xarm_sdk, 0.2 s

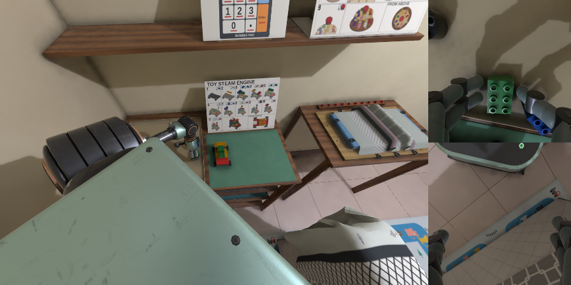R 103 -331 593, 0 0 -100, 97 26 0, 126, tips 0 -75 146, 12 74 147, -12 74 147. L 344 441 826, 0 0 -100, 49 87 0, 42, tips 0 30 146, 12 -29 146, -12 -29 146. Base. Head 44 56. Camera 102 50 1590, 40 39 -83, 69 -72 0
right.set_servo_cartesian([102.9, -330.6, 592.7, 180.0, 0.3, 104.9])
right.set_gripper_position(850)
right.move_thumb(0.0, -75.0, 145.6)
right.move_index(11.5, 73.7, 146.7)
right.move_middle(-11.5, 73.7, 146.7)
left.set_servo_cartesian([343.6, 441.3, 826.3, -179.7, 0.0, 150.4])
left.set_gripper_position(281)
left.move_thumb(0.0, 30.3, 145.7)
left.move_index(11.5, -28.6, 146.1)
left.move_middle(-11.5, -28.6, 146.2)
base.move(0.0, 0.0, 0.0)
head.move(43.9, 55.9)

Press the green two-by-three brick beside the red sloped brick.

right.set_servo_cartesian([103.0, -330.5, 592.8, 180.0, 0.3, 104.9])
right.move_thumb(0.0, -74.9, 145.6)
right.move_index(11.5, 73.6, 146.8)
right.move_middle(-11.5, 73.6, 146.8)
left.set_servo_cartesian([343.4, 441.5, 826.5, -179.8, 0.0, 150.4])
left.set_gripper_position(205)
left.move_thumb(0.0, 21.8, 145.7)
left.move_index(11.5, -21.6, 147.1)
left.move_middle(-11.5, -21.6, 147.2)
head.move(43.7, 55.9)
